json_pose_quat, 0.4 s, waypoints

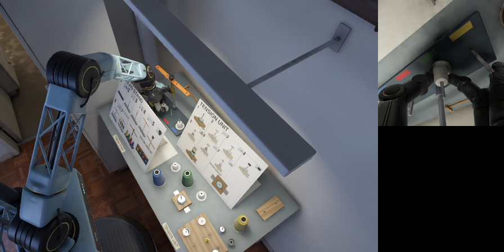R 661 488 871, 27 -4 -96, 48 87 10, 22, tips 0 -24 175, 30 103 174, 0 21 178, -30 95 176. Base. Camera 419 -375 1982, 23 51 -83, 90 -44 -2
{"arm": {"position": [0.661, 0.488, 0.871], "rotation": [0.138, 0.253, 0.957, 0.018], "gripper": 0.022, "thumb": [0.000, -0.024, 0.175], "index": [0.030, 0.103, 0.174], "middle": [0.000, 0.021, 0.178], "ring": [-0.030, 0.095, 0.176]}, "base": [0.000, 0.000, 0.000]}

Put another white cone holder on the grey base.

{"arm": {"position": [0.660, 0.488, 0.870], "rotation": [0.138, 0.252, 0.958, 0.017], "gripper": 0.024, "thumb": [0.000, -0.025, 0.175], "index": [0.030, 0.104, 0.174], "middle": [0.000, 0.023, 0.178]}}
